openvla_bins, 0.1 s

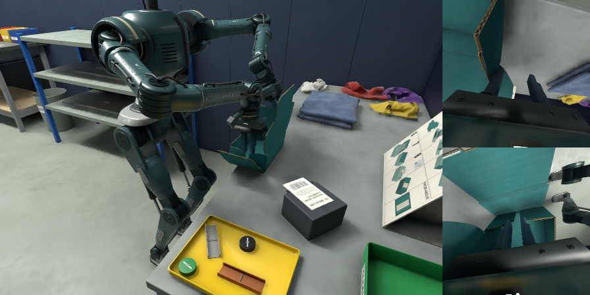R 95 7 906, 4 88 47, -87 -21 45, 19. L 249 -148 1065, 50 84 21, 47 -46 75, 50. Base. Camera 1341, 0 -86 -50

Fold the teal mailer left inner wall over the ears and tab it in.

128 129 129 129 128 128 30 128 128 128 128 128 128 116 128 128 128
